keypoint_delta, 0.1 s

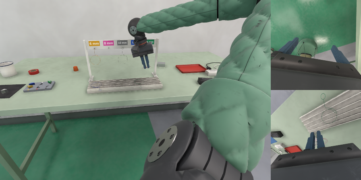R 64 289 745, 27 96 5, -96 26 10, 9. L -518 244 256, 0 100 0, 46 0 89, 110. Camera 406, 0 52 86, 100 0 0

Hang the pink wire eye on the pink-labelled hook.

R472476480482501537494498515 L500500500500500500500500500
